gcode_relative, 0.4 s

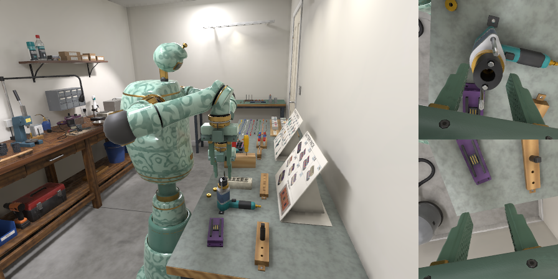R 339 -414 313, 0 0 -100, 100 -8 0, 41. L 322 -180 153, 1 0 -100, 100 -9 1, 48. Base. Camera 419 -1145 613, -15 94 -29, 99 14 -4

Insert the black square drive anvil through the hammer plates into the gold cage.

T1 G91 G1 X45.7 Y1.0 Z-63.7 A-0.1 B0.2 C0.0 S35.4
T2 G91 G1 X0.8 Y79.6 Z34.8 A-0.1 B0.2 C0.0 S47.8
